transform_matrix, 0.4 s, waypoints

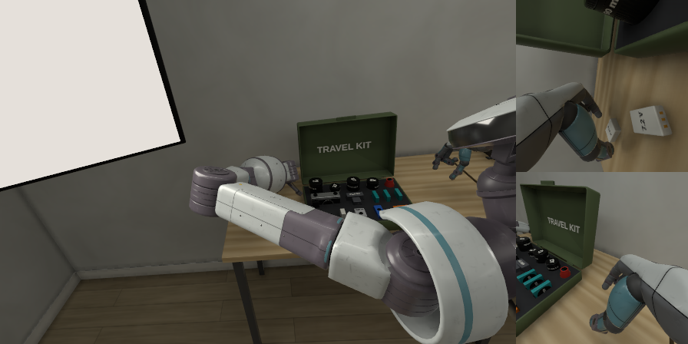R 656 -330 926, -5 44 -90, 99 13 1, 40, tips 22 16 153, 21 99 155, 9 54 93. L 898 358 846, 38 60 -71, -85 53 0, 39, tips 21 -17 153, 21 -99 155, 9 -54 93. Base. Camera -223 477 1601, 86 -6 -51, -15 -98 -14
right matrix: -0.118 0.992 -0.045 0.656 0.891 0.125 0.436 -0.330 0.438 0.011 -0.899 0.926; gripper: 0.040; thumb: 0.022 0.016 0.153; index: 0.021 0.099 0.155; middle: 0.009 0.054 0.093
left matrix: -0.374 -0.848 0.375 0.898 -0.598 0.530 0.601 0.358 -0.709 0.001 -0.705 0.846; gripper: 0.039; thumb: 0.021 -0.017 0.153; index: 0.021 -0.099 0.155; middle: 0.009 -0.054 0.093
base: 0.000 0.000 0.000

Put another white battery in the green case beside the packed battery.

right matrix: -0.118 0.992 -0.045 0.656 0.890 0.125 0.438 -0.330 0.441 0.012 -0.898 0.926; index: 0.021 0.100 0.155; middle: 0.009 0.054 0.092
left matrix: -0.374 -0.848 0.377 0.898 -0.597 0.530 0.602 0.358 -0.710 0.000 -0.704 0.843; gripper: 0.038; thumb: 0.021 -0.019 0.153; index: 0.021 -0.097 0.155
